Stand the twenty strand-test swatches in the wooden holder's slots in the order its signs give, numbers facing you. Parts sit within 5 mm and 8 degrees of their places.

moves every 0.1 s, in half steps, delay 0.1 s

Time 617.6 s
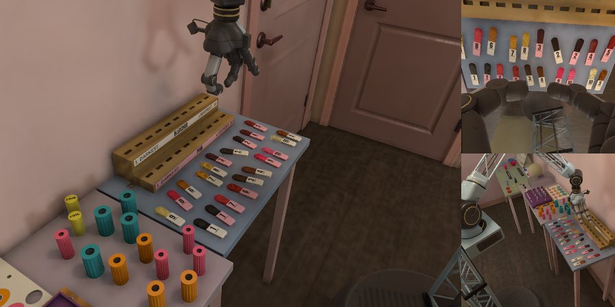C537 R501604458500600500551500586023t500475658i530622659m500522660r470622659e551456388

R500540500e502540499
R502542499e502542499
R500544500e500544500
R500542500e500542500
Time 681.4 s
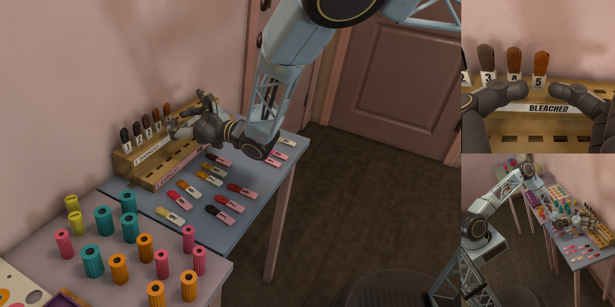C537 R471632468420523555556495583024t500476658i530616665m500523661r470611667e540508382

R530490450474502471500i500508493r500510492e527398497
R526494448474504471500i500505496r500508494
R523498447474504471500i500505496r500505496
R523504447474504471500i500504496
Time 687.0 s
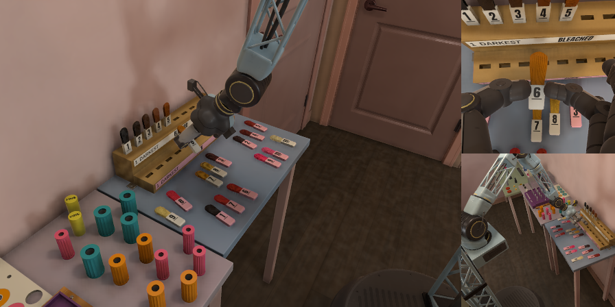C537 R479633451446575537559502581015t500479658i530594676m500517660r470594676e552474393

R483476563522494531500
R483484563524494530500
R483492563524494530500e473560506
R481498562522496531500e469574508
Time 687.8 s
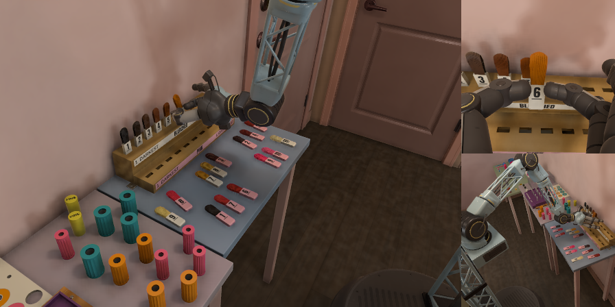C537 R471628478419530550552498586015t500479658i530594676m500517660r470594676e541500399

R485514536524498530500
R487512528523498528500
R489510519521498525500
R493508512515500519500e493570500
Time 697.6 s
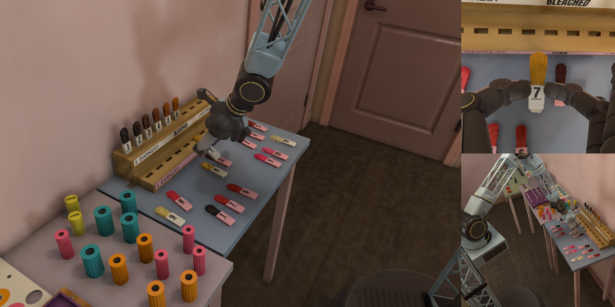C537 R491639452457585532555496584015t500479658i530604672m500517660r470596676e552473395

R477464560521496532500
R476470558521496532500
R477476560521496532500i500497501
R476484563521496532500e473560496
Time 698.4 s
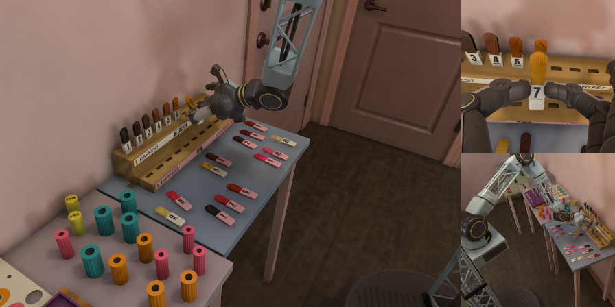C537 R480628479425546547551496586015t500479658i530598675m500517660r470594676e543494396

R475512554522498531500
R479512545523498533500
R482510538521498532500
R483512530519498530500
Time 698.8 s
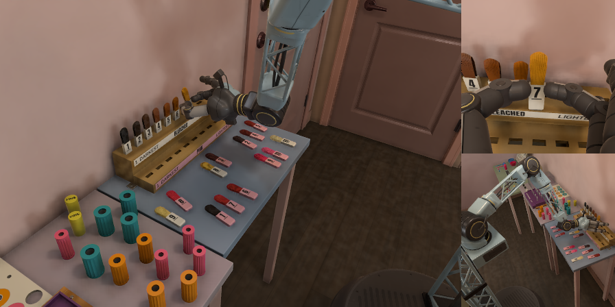C537 R475629490416520551551494586015t500479658i530597676m500517660r470594676e539515399

R486512519517500527500
R492510510513500520500e495570508
R494506506509500513500
R497504502504500507500
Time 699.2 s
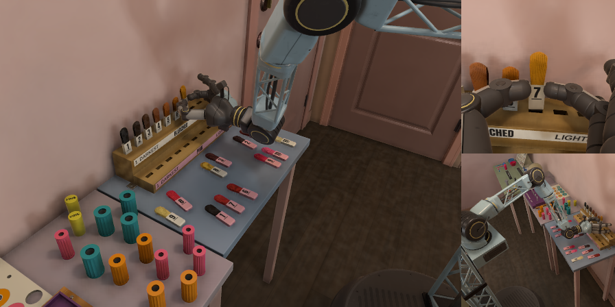C537 R473630493414500551551493586015t500479658i530597676m500517660r470594676e537529401

hold
hold
hold
hold
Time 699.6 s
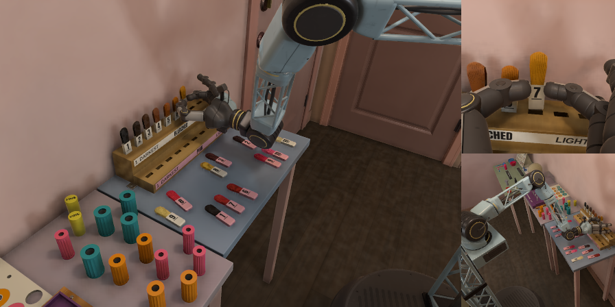C537 R472630493414498551551493585015t500479658i530597676m500517660r470594676e537530402

R501504502
R499510503500498500500
R498514501
R498514501
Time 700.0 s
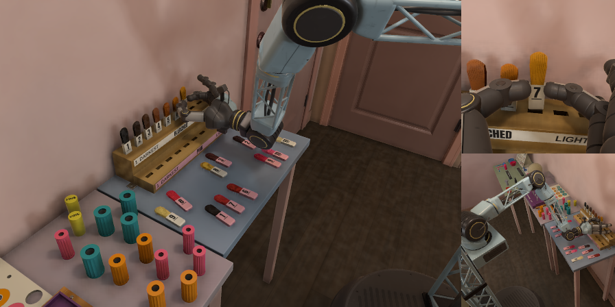C537 R472632494414498551551493586015t500479658i530597676m500517660r470594676e537532402

R500512500
R501512502502500499500
R501510502
R500508500502500499500
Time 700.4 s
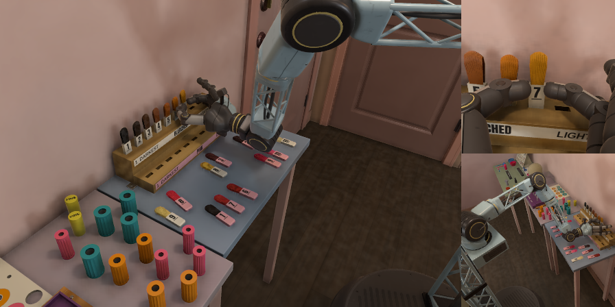C537 R472634494414498551551492586015t500479658i530597676m500517660r470594676e537534403

hold
hold
hold
R503502501498498501500t500503498i500499500m500496498
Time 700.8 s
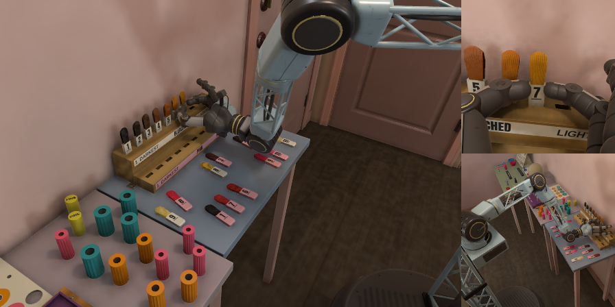C537 R472635494414498551551491586015t500479658i530597676m500517660r470594676e537534403

Rt500499500i500499500m500499500
R503502501498498501500i500501500m500501500
Rt500499500i500501500
Rt500498500m500502500
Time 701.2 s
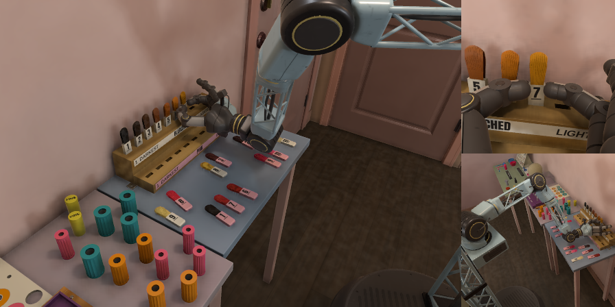C537 R472635494413498550549491586016t500478658i530597676m500518660r470594677e537534403

Rm500502500
Rt500497500m500504500
R503502501r500501499
R506502498t500498500
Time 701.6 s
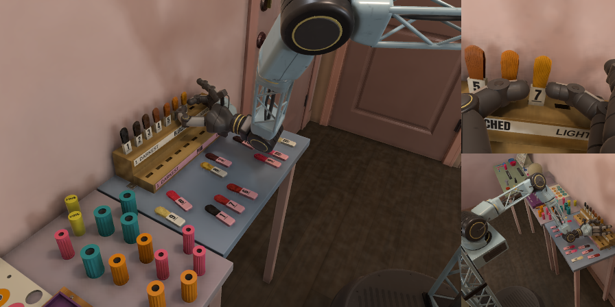C537 R472635494413498550549491586022t500476658i530597676m500521660r470593677e537534403

R511500495496500498500r500502499
R520496487492500491500
R528492480488500484500e500446478
R533486474483502478500r500501500e503422472
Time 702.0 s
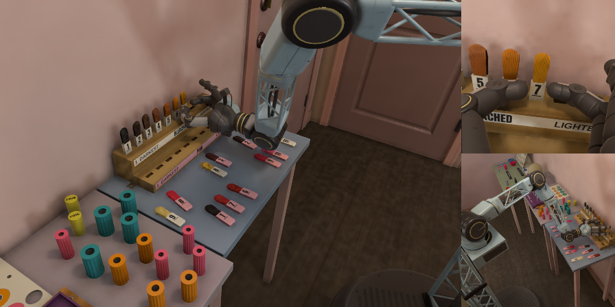C537 R476634491413506549549492587023t500475658i530597676m500522660r470595676e537528401

R535484470478502474500i500513492r500514493e508404478
R537486462477502472500i500517490r500517491e512396482
R537488457478502469500i500516490r500520488e518398479
R535490454479502468500t500501500i500516489r500516489
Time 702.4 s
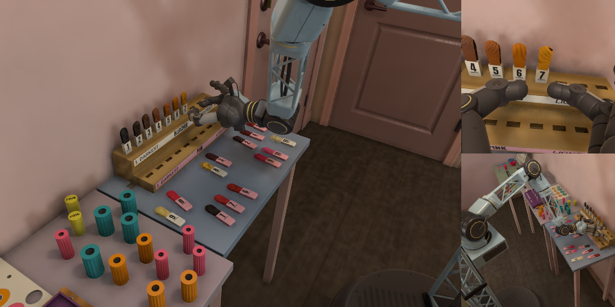C537 R484632483418531548549495587024t500475658i530612667m500522660r470611667e540508396

R532494451479502468500i500512491r500512490
R530498450478502469500i500508493r500507494
R531502452478502469500i500504497r500504496
R531506452478504466500
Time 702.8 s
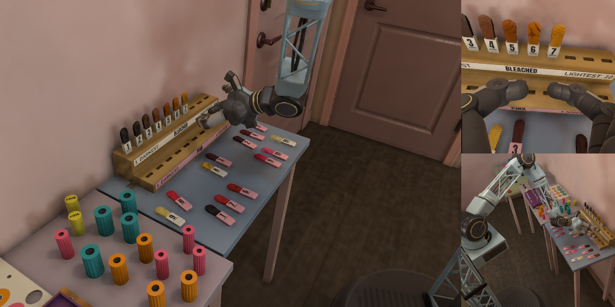C537 R491632473428555542550498587023t500476658i530623658m500522660r470621661e545489394

R528512451478504466500r500505496e529430505
R524516452479504468500r500503497e526442514
R520524454479504468500i500501499r500504496e522452526
R515530460477504467500r500502498e519462540
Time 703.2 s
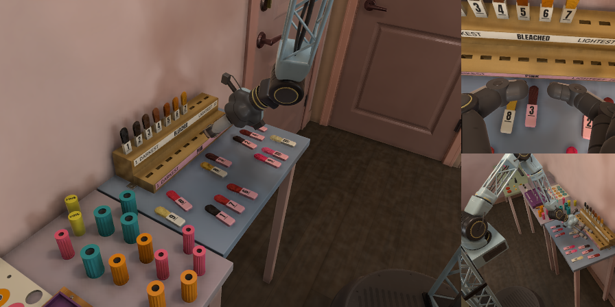C537 R497636462444575535552499585023t500476658i530623658m500522660r470623658e550476396

R509534463477502467500r500501499e516472551
R504536466479504468500i500502498e513482565
R498534468479504468500e512490578
R493534471479504468500e509500587
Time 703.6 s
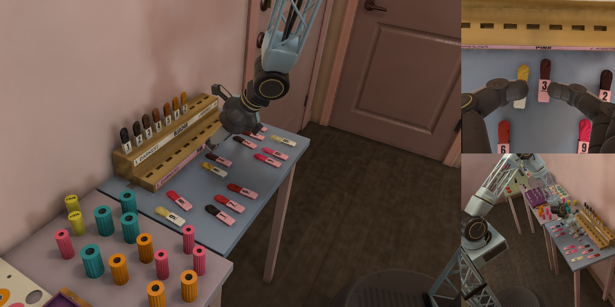C537 R499644454464590524555500584023t500476658i530623659m500522660r470624657e553473407

R489536479481504467500
R486534483481504467500
R486530485479504468500
R487524491481504470500
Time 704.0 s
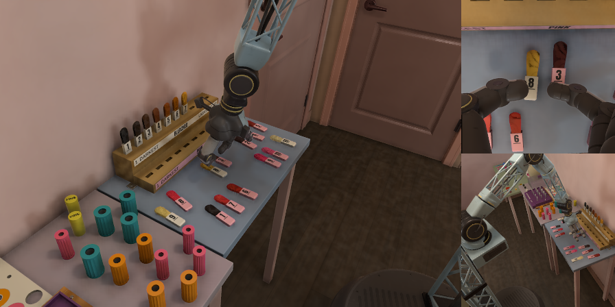C537 R498651449485598514557498582023t500476658i530623659m500522660r470624657e553476420

R491518497484504475500
R493512497488502481500
R496506498492502491500
hold
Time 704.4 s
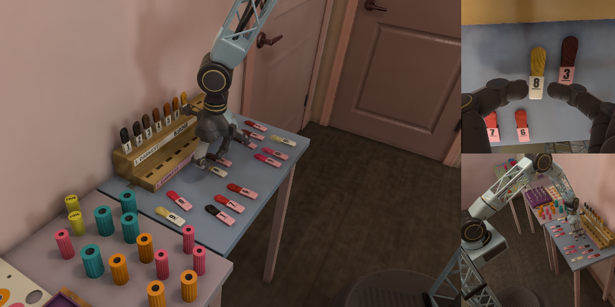C537 R496654448502600503559496581023t500476658i530623659m500522660r470624657e553484434

R501502502499500498500
R500500500
hold
R500500500
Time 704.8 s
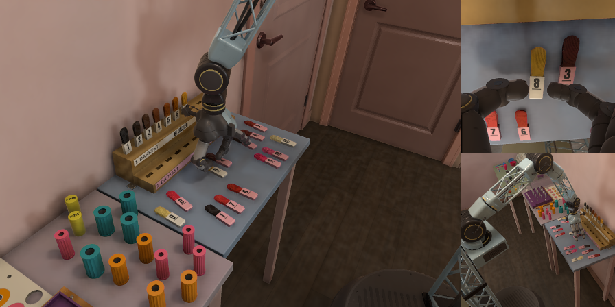C537 R496654448503600503559496581023t500476658i530623659m500522660r470624657e553485435

R500508500
R500518500
R500524500
R500524500
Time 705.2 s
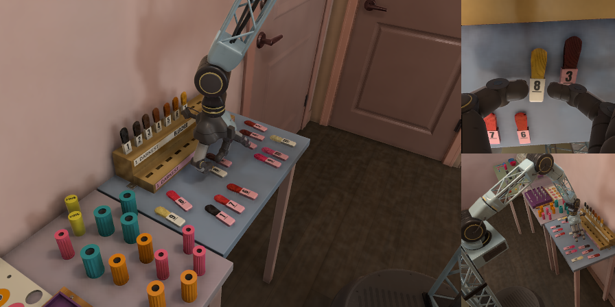C537 R496657448503600503559496581023t500476658i530623659m500522660r470624657e552488435

R500520500
R500514500
R500506500
R500502500
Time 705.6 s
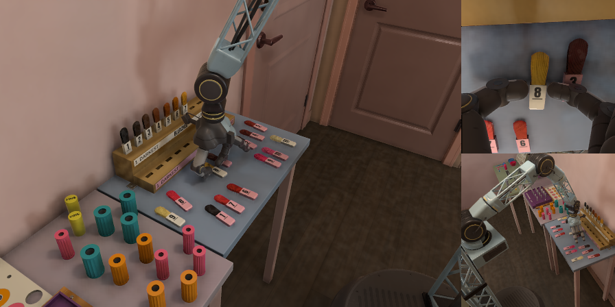C537 R496661448503600503559496581023t500476658i530623659m500522660r470624657e551490435

hold
hold
hold
Rt500503500i500502498m500497500
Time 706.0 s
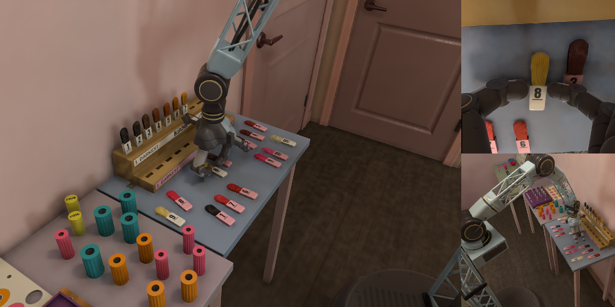C537 R496661448502600503559496581023t500476658i530623659m500522660r470624657e551490435

R500500500502500499500t500505500m500495500
R500500500503500498500t500505500m500495500
R499500498503500498500t500504500m500495500
R501500497503500498500t500499499m500498499
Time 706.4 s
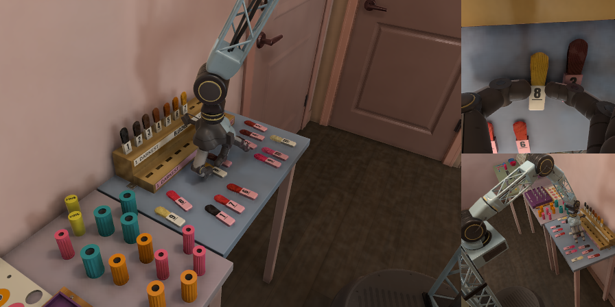C537 R496661448504600505559494581016t500479658i530622659m500519661r470624657e550490433

R502500499503500498500t500501498i500501499m500495497r500497503
R500498500503500498500i500498502m500495497r500493506
R500496500503500498500t500503499i500496503m500494498r500493506
R500494500t500504499i500495504m500494498r500492506
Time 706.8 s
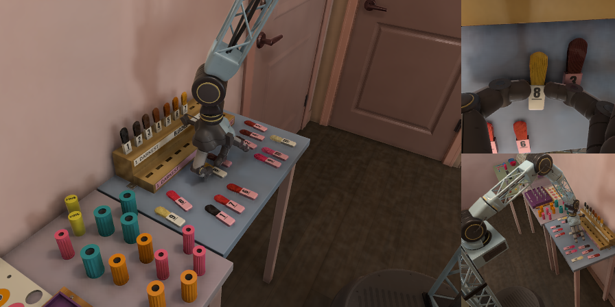C537 R496660448505600507559491580015t500479658i530619662m500517660r470619662e549490430

R500492500504500502500t500505498i500494504m500493497r500492506
R501484502505498508500i500496503m500492496r500492506
R504478502508496516500t500506497i500497502r500492505
R504470507512496523500i500499500r500492505
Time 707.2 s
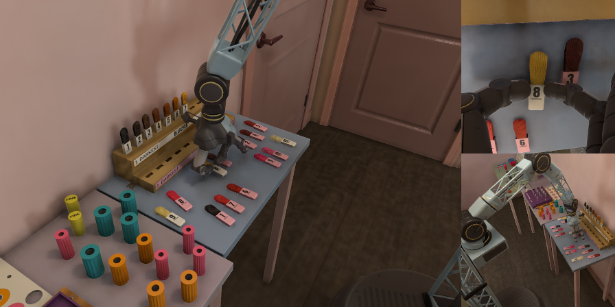C537 R496657448499599511558492581015t500479658i530609670m500517660r470610669e550486426

R506464513516496528500r500492505
R504456521518496531500i500501499r500492505
R503452531518496531500
R499450539518494531500
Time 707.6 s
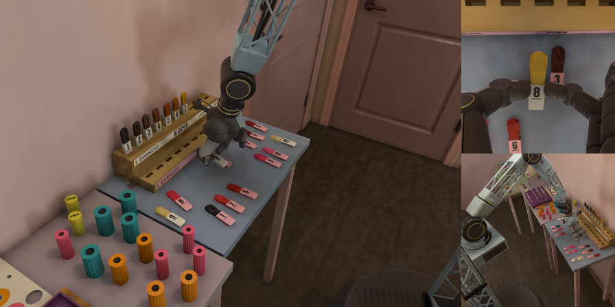C537 R497648453477595522557495582015t500479658i530603673m500517660r470601674e551476412

R496448545521494532500
R492450550521496532500e494504416
R487450554521496532500e491516427
R482456557519496530500e487528442
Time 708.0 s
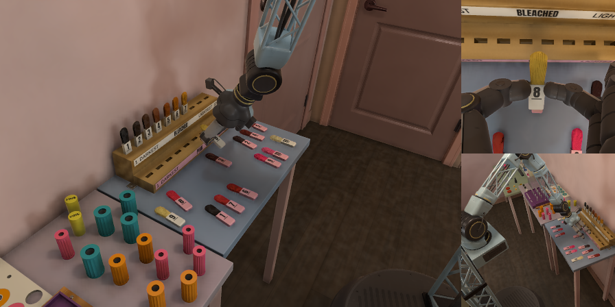C537 R495637464455583533555497584015t500479658i530603673m500517660r470599675e551475398

R481462560521496532500e481540453
R478470559521496532500
R479478559522498531500
R477484560522498531500
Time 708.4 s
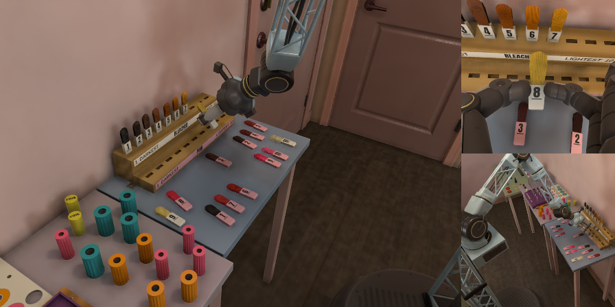C537 R490630477437566542553497585015t500479658i530603673m500517660r470599675e547484391

R477492560522498531500e469586489
R478498562521496532500e468596499
R478504559522496534500e469604508
R477508557522498534500e473606517
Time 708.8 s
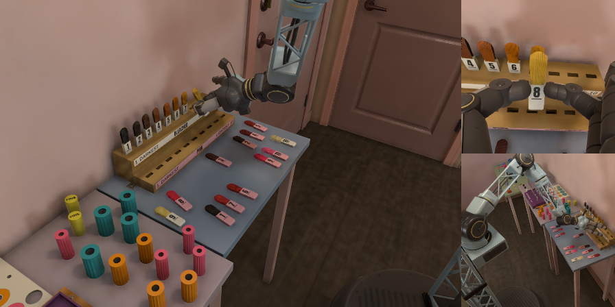C537 R484627490423543548551496586015t500479658i530603673m500517660r470599675e541502391

R480510553522500531500e478610521
R481512545522498531500e484606522
R483514537521498532500e488608522
R487514528519500530500e492596522
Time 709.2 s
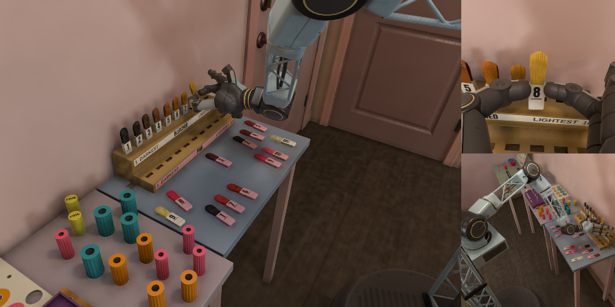C537 R480628500416517551551494586015t500479658i530603673m500517660r470599675e538523396

R488512518517500527500e496584519
R492510510513500520500
R496510505509500513500
R498502504
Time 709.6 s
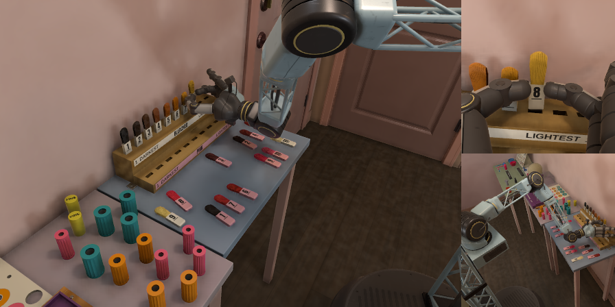C537 R478629502414500551551493586015t500479658i530603673m500517660r470599675e537534398

hold
hold
hold
R500502500
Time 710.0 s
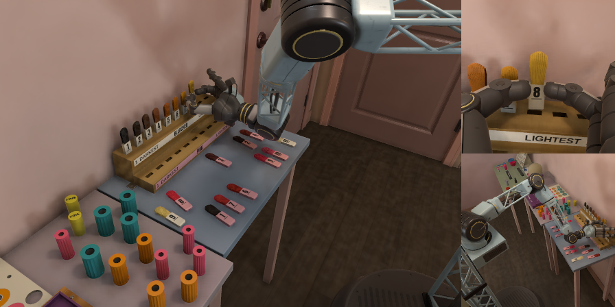C537 R478630503414498552552493585015t500479658i530603673m500517660r470599675e537536399

R497508499
R496514500
R497516502
R500514500
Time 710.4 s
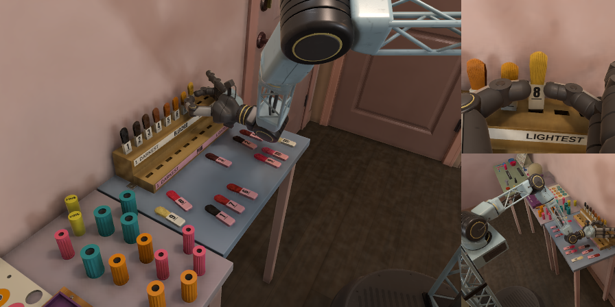C537 R477632503414498552552493585015t500479658i530603673m500517660r470599675e537538400

R500512500502500499500
R500512500
R500510500502500499500
R500508500
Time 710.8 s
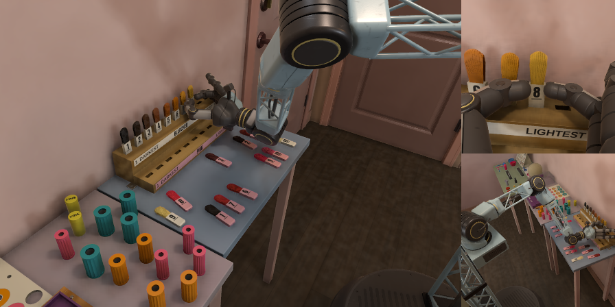C537 R477634503414498552552492585015t500479658i530603673m500517660r470599675e537540400

hold
hold
hold
R503504501t500504498i500504498m500494497
R503504501499498503500t500501499i500501499m500498499
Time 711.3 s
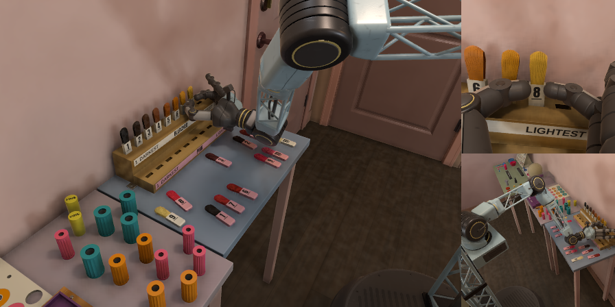C537 R477635503414499552551491585015t500479658i530603673m500517660r470599675e538541400

Rt500499500i500500499m500501500
R503502501i500499501
Rt500498500m500502500
Ri500501500m500502500
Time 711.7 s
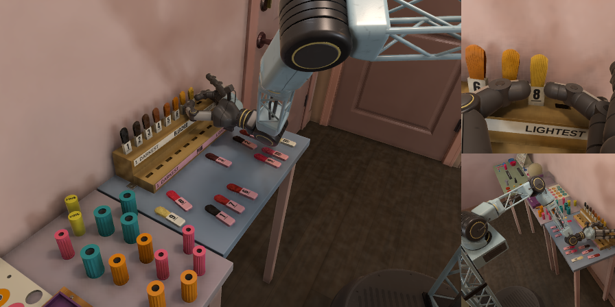C537 R477635503414498551551490586017t500478658i530604673m500518660r470599675e538541400

Rt500496500i500502499m500505500r500505497
R503502501498500501500t500498500i500503498m500504500r500506496
R506502498497500499500t500498500r500508496
R513500494496500498500r500506496
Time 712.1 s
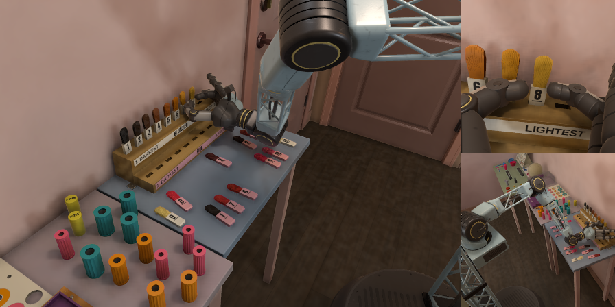C537 R478635503414499551551490586023t500475658i530605672m500522660r470603673e538541400

R520496487491500494500r500504498e499474487
R525492477487500487500r500498501e498454475
R528486463484502479500r500495502
R529484448482502476500i500509494r500508494
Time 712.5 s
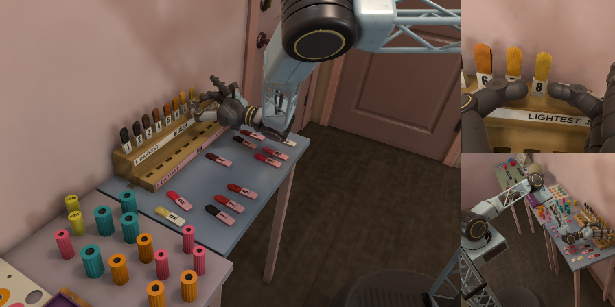C537 R483634498415511551550492586024t500475658i530604673m500523660r470601675e537532395

R523484433481502474500i500511492r500512492e507402452
R517488420480502472500t500501500i500516488r500521485e514400444
R509492404482502471500i500511491r500519486e520398435
R504494395482502471500i500508493r500512491e526396441
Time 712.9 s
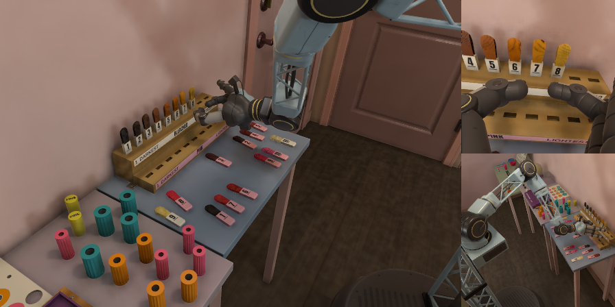C537 R487632481420534549550495586024t500475658i530616665m500523660r470614666e540511384

R500496393480502472500i500505496r500507494e530400447
R499502391479502471500i500506495r500505496e534406450
R499506391481502470500i500505496r500505496e535416454
R496510391481502470500i500505496r500505496e534426464
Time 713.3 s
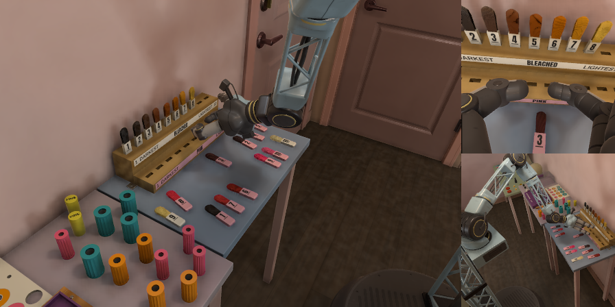C537 R488633457429556544551497586024t500476658i530619662m500523660r470620661e547492372

R495518392481502470500i500505496r500504496e531438471
R491524397482502471500i500504496e525452479
R483528399482504471500i500503497r500502498e520464490
R476530404481504470500e513474499
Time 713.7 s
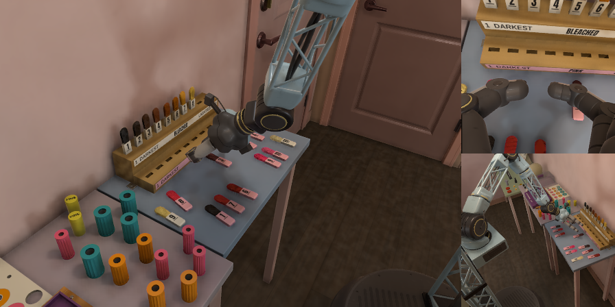C537 R486638435444574536552498585024t500476658i530624658m500523660r470621660e552482367

R472532409481502470500e504486507
R467534412482502471500r500504496
R463536417482504471500r500504496
R460534423482504471500
